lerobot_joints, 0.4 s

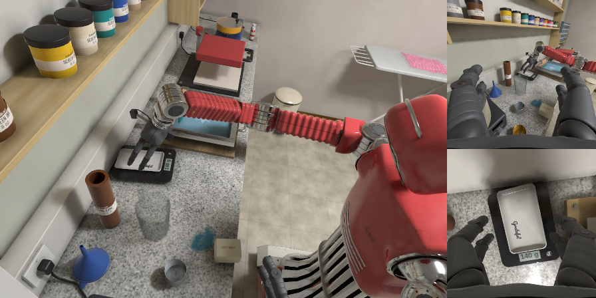R joints 101 14 -55 54 -127 91 -54, 814 -153 71, 39 3 -92, -9 -99 -7, 110, tips 18 -63 146, 18 63 147, -18 61 147, -18 -61 147. L joints 51 54 20 118 -73 70 -102, 528 309 322, 61 -79 -7, -79 -62 0, 126, tips 18 74 147, 18 -74 147, -18 -74 147, -18 74 147. Torso joints 178. Camera 577 432 746, -2 -70 -72, -99 -11 13
{"right_j1.pos": 101.1, "right_j2.pos": 14.0, "right_j3.pos": -55.2, "right_j4.pos": 53.9, "right_j5.pos": -127.0, "right_j6.pos": 91.3, "right_j7.pos": -53.5, "right_grip.pos": 87, "right_thumb_x.pos": 18.4, "right_thumb_y.pos": -63.3, "right_thumb_z.pos": 146.4, "right_index_x.pos": 18.4, "right_index_y.pos": 62.7, "right_index_z.pos": 146.6, "right_middle_x.pos": -18.4, "right_middle_y.pos": 60.6, "right_middle_z.pos": 147.1, "right_ring_x.pos": -18.4, "right_ring_y.pos": -61.0, "right_ring_z.pos": 147.1, "left_j1.pos": 51.4, "left_j2.pos": 53.7, "left_j3.pos": 20.1, "left_j4.pos": 117.9, "left_j5.pos": -73.4, "left_j6.pos": 70.3, "left_j7.pos": -102.0, "left_grip.pos": 100, "left_thumb_x.pos": 18.4, "left_thumb_y.pos": 74.0, "left_thumb_z.pos": 146.6, "left_index_x.pos": 18.4, "left_index_y.pos": -74.1, "left_index_z.pos": 146.5, "left_middle_x.pos": -18.4, "left_middle_y.pos": -74.1, "left_middle_z.pos": 146.5, "left_ring_x.pos": -18.4, "left_ring_y.pos": 74.1, "left_ring_z.pos": 146.5, "t1.pos": 178.1}

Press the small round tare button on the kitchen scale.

{"right_j1.pos": 97.2, "right_j2.pos": 16.9, "right_j3.pos": -51.7, "right_j4.pos": 64.7, "right_j5.pos": -129.1, "right_j6.pos": 97.9, "right_j7.pos": -36.1, "right_grip.pos": 86, "right_thumb_x.pos": 18.4, "right_thumb_y.pos": -63.1, "right_thumb_z.pos": 146.4, "right_index_x.pos": 18.4, "right_index_y.pos": 62.5, "right_index_z.pos": 146.6, "right_middle_x.pos": -18.4, "right_middle_y.pos": 61.8, "right_middle_z.pos": 146.4, "right_ring_x.pos": -18.4, "right_ring_y.pos": -61.9, "right_ring_z.pos": 146.7, "left_j1.pos": 51.2, "left_j2.pos": 53.6, "left_j3.pos": 20.2, "left_j4.pos": 117.9, "left_j5.pos": -73.4, "left_j6.pos": 70.3, "left_j7.pos": -102.1, "left_grip.pos": 100, "left_thumb_x.pos": 18.4, "left_thumb_y.pos": 74.0, "left_thumb_z.pos": 146.6, "left_index_x.pos": 18.4, "left_index_y.pos": -74.1, "left_index_z.pos": 146.5, "left_middle_x.pos": -18.4, "left_middle_y.pos": -74.1, "left_middle_z.pos": 146.5, "left_ring_x.pos": -18.4, "left_ring_y.pos": 74.1, "left_ring_z.pos": 146.5, "t1.pos": 178.7}
